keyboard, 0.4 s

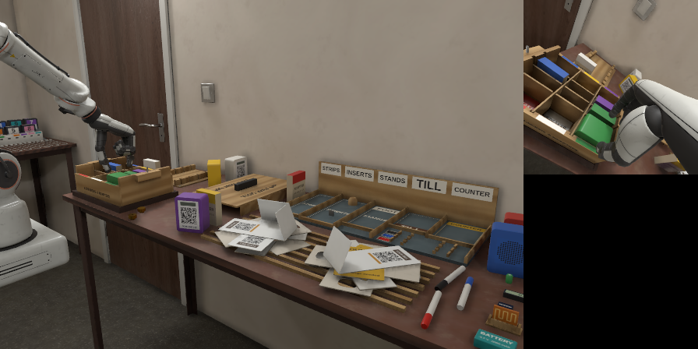R -512 314 1399, 3 100 3, 64 -4 76, 38, tips 21 25 176, 21 108 178, 9 61 104, -14 56 91, -31 56 83. Base. Camera 470, 0 25 97, 100 2 0

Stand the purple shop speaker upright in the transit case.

> d51 r4 s41 q4 z3 ring 0 1 1
